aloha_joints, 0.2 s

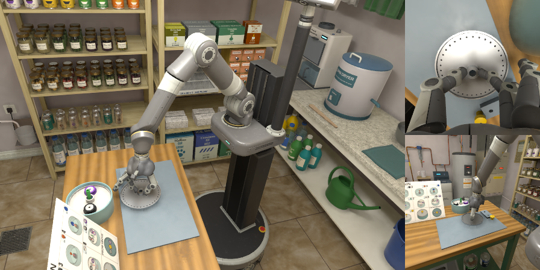R joints -8 36 -4 112 6 31 28, 589 61 40, 11 7 -99, 73 -68 3, 22, tips 0 -24 175, 30 104 172, 0 22 177, -30 105 171. Torso joints 827. Base. Camera 846 909 987, -44 -68 -59, -86 50 7
[-0.145, 0.620, -0.076, 1.959, 0.106, 0.535, 0.490, 0.15, 0.000, -0.024, 0.175, 0.030, 0.104, 0.172, 0.000, 0.022, 0.177, -0.030, 0.105, 0.171, 0.827, 0.000, 0.000, 0.000]

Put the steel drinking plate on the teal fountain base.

[-0.159, 0.565, -0.095, 1.954, 0.075, 0.604, 0.487, 0.05, 0.000, -0.005, 0.167, 0.030, 0.096, 0.176, 0.000, -0.008, 0.164, -0.030, 0.097, 0.176, 0.828, 0.000, 0.000, 0.000]
